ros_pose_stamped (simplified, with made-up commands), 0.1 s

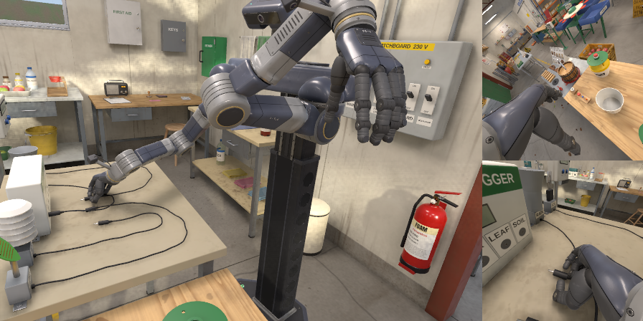R 536 -391 -2, 50 -4 -86, -9 -100 0, 13, tips 17 27 106, 17 67 108, 6 43 74, -10 40 66, -21 40 59. L 359 449 460, 4 1 -100, -52 -85 -3, 96, tips 15 12 123, 21 -106 124, 4 -106 125, -13 -107 122, -28 -104 102. Base. Camera 760 668 555, -62 -69 -36, -76 65 7
right_pose: {position: {x: 0.5362, y: -0.3908, z: -0.0019}, orientation: {x: 0.964, y: -0.042, z: 0.262, w: 0.011}}
right_gripper: {position: 0.0126}
right_thumb: {thumb_x: 0.0173, thumb_y: 0.0274, thumb_z: 0.1063}
right_index: {index_x: 0.0172, index_y: 0.0668, index_z: 0.1079}
right_middle: {middle_x: 0.0063, middle_y: 0.0431, middle_z: 0.0743}
right_ring: {ring_x: -0.0100, ring_y: 0.0401, ring_z: 0.0659}
right_little: {little_x: -0.0212, little_y: 0.0395, little_z: 0.0593}
left_pose: {position: {x: 0.3587, y: 0.4489, z: 0.4598}, orientation: {x: -0.962, y: 0.273, z: -0.017, w: 0.010}}
left_gripper: {position: 0.0960}
left_thumb: {thumb_x: 0.0150, thumb_y: 0.0120, thumb_z: 0.1231}
left_index: {index_x: 0.0211, index_y: -0.1056, index_z: 0.1242}
left_middle: {middle_x: 0.0040, middle_y: -0.1062, middle_z: 0.1253}
left_ring: {ring_x: -0.0125, ring_y: -0.1069, ring_z: 0.1215}
left_little: {little_x: -0.0281, little_y: -0.1044, little_z: 0.1022}
base: {forward: 0.0000, left: 0.0000, turn_left: 0.000}

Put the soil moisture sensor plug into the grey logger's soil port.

right_pose: {position: {x: 0.5357, y: -0.3906, z: -0.0050}, orientation: {x: 0.964, y: -0.042, z: 0.261, w: 0.011}}
right_gripper: {position: 0.0127}
right_thumb: {thumb_x: 0.0172, thumb_y: 0.0265, thumb_z: 0.1063}
right_index: {index_x: 0.0174, index_y: 0.0671, index_z: 0.1071}
right_middle: {middle_x: 0.0063, middle_y: 0.0432, middle_z: 0.0745}
right_ring: {ring_x: -0.0100, ring_y: 0.0401, ring_z: 0.0657}
right_little: {little_x: -0.0209, little_y: 0.0395, little_z: 0.0592}
left_pose: {position: {x: 0.3585, y: 0.4492, z: 0.4594}, orientation: {x: -0.962, y: 0.273, z: -0.018, w: 0.010}}
